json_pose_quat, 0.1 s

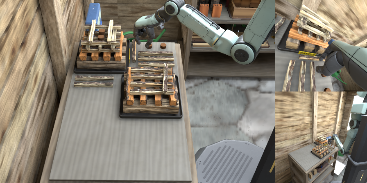R 618 58 74, 5 1 -100, 99 11 5, 12, tips 20 34 149, 21 78 150, 8 52 89, -13 48 79. Base. Camera -137 1154 1015, 42 -59 -69, -81 -59 1
{"arm": {"position": [0.618, 0.058, 0.074], "rotation": [0.016, 0.667, 0.745, 0.020], "gripper": 0.012, "thumb": [0.020, 0.034, 0.149], "index": [0.021, 0.078, 0.150], "middle": [0.008, 0.052, 0.089], "ring": [-0.013, 0.048, 0.079]}, "base": [0.000, 0.000, 0.000]}

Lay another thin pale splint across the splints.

{"arm": {"position": [0.608, 0.054, 0.076], "rotation": [0.014, 0.726, 0.687, 0.015], "index": [0.020, 0.078, 0.150], "ring": [-0.014, 0.048, 0.079]}}
